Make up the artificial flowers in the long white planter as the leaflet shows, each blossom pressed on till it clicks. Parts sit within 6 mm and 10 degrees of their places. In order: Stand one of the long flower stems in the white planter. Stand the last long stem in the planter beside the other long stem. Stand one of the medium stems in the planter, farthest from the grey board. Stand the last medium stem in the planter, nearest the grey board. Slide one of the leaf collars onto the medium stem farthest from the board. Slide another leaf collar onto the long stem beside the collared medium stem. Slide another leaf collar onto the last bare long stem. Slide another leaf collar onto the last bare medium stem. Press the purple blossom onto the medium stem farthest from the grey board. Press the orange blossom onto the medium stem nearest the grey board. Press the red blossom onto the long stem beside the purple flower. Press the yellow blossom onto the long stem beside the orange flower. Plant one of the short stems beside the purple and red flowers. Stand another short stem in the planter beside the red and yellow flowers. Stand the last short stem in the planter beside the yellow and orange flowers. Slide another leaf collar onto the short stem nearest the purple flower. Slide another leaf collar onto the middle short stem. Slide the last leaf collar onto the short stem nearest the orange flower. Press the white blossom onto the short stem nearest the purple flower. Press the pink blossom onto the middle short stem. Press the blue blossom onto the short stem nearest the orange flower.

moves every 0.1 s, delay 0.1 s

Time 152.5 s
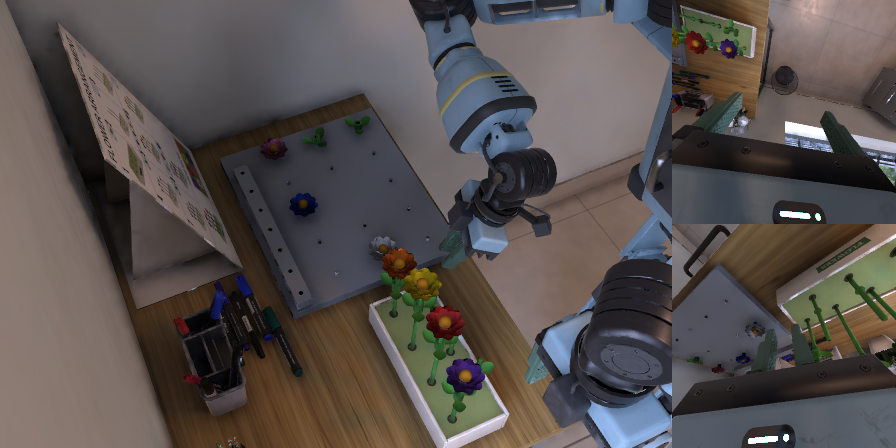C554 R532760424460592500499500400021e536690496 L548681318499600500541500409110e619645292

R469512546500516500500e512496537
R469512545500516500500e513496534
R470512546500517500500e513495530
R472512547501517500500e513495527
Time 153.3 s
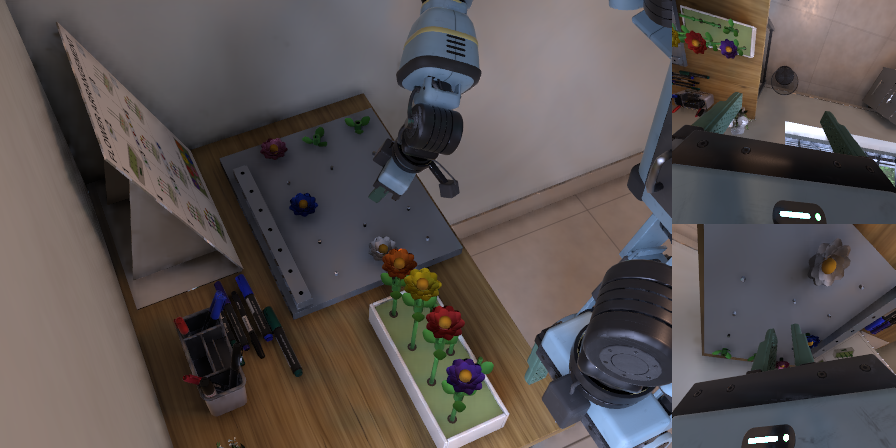C554 R507769466465592520451500413021e547686521 L548681318500600500541500409110e619645292

R472509547500514500500e510496514
R473510547500513500500e508498511
R471508546500512501500e506497508
R472512546500511500500
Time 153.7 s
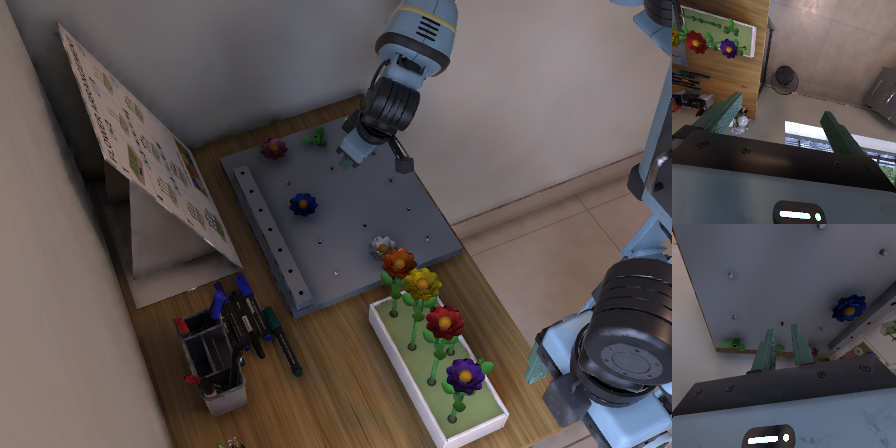C554 R495774487470592526435500424021e551684526 L549681318500600500541500409110e619645292

R470511546500511500500
R474510541500509501500
R480507532500507501500
R487503521501504500500
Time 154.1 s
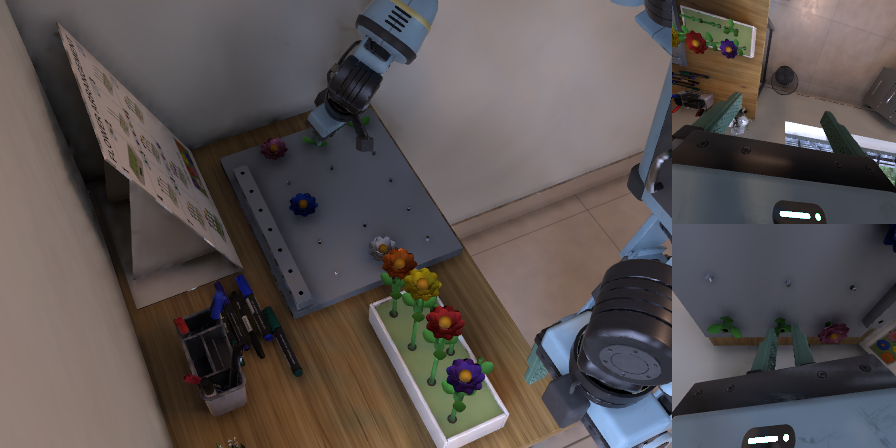C554 R484778505474592530425500434021e551686526 L548681318499600500541500409110e619645292

R495501509501502500500
hold
hold
R500500500
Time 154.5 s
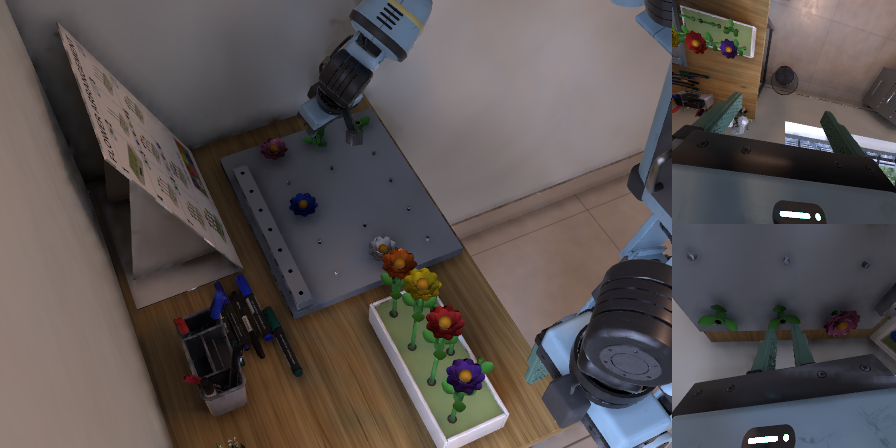C554 R483778507474592531423500436021e551686526 L549681318499600500541500409110e619645292

hold
R500504500
R499511501
R498515502
R499513501
